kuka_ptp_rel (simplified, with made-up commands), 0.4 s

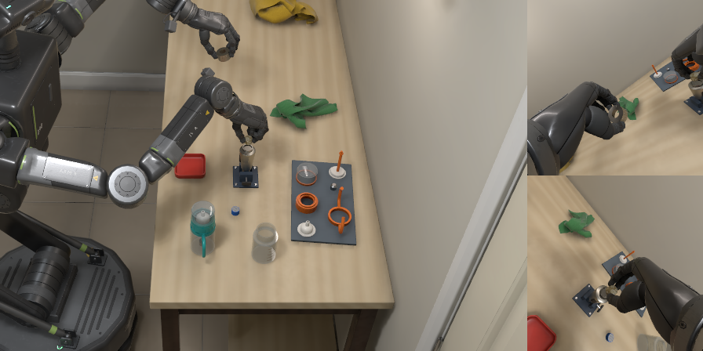R joints 82 1 -57 70 46 -83 28, 598 82 1004, 1 0 -100, 88 47 1, 12, tips 15 33 124, 24 60 125, 6 60 125, -10 42 56, -22 41 51. L joints 125 66 -98 123 63 -77 66, 495 280 1116, 29 3 -96, -95 -12 -29, 28, tips 15 -26 125, 21 -69 126, 4 -67 125, -13 -61 122, -28 -63 109. Torso joints 259. Base. Camera 719 -1328 2356, -3 69 -73, 99 12 7

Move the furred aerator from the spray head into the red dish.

R: PTP_REL {A1 -6.37, A2 8.03, A3 -1.24, A4 24.21, A5 -4.30, A6 0.67, A7 8.25}
R: GRIP(0.0)
R: SET_thumb({thumb_x -0.1, thumb_y -0.6, thumb_z 0.1})
R: SET_index({index_x 0.3, index_y 1.3, index_z 0.5})
R: SET_middle({middle_x -0.4, middle_y 1.0, middle_z 0.4})
R: SET_ring({ring_x 0.6, ring_y 1.2, ring_z -1.0})
L: PTP_REL {A1 0.02, A2 -0.07, A3 0.02, A4 -0.07, A5 0.03, A6 -0.03, A7 -0.01}
L: GRIP(12.5)
